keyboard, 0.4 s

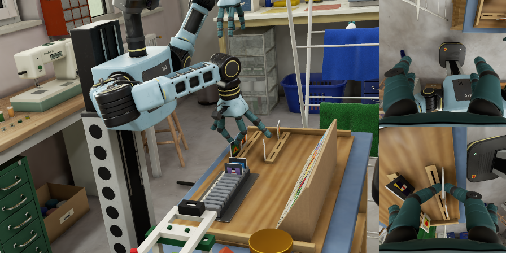R 78 501 1220, 8 99 11, -81 0 58, 0, tips 19 -7 131, 19 8 130, -19 92 115, -19 -92 115. L 115 250 1585, 0 100 0, -41 0 -91, 112, tips 19 66 131, 19 -66 131, -19 -66 131, -19 66 131. Base. Camera 560, -4 35 94, 99 12 0

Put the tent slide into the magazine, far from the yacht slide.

R> r8 thumb 0 7 -3 index 0 -6 -3
